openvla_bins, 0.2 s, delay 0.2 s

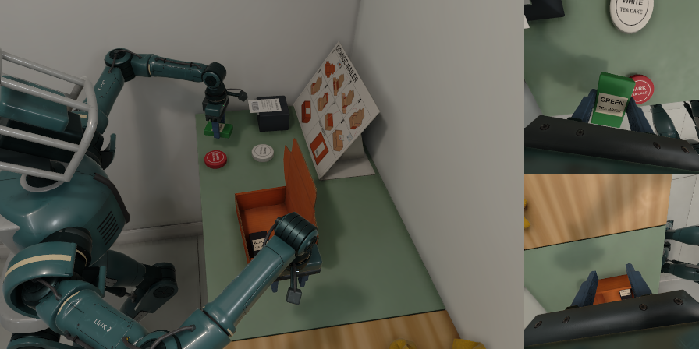R 56 235 908, -2 63 78, -98 15 -14, 50. L -144 -154 1421, 0 71 71, -21 69 -69, 51. Base. Camera 991, 1 -70 -71

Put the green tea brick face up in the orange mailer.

128 128 128 128 128 128 116 141 148 100 128 148 148 113 128 128 128
